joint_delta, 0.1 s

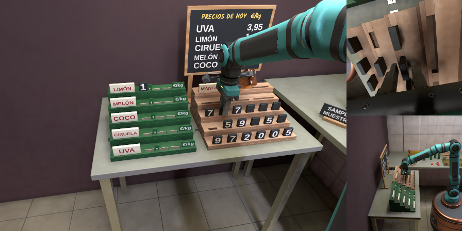R joints -26 3 112 0 64 91, 599 264 46, 0 0 -100, 91 42 0, 26. Camera -169 280 526, 80 20 -57, 25 -97 2

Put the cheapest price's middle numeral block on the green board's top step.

R499501500500500501474
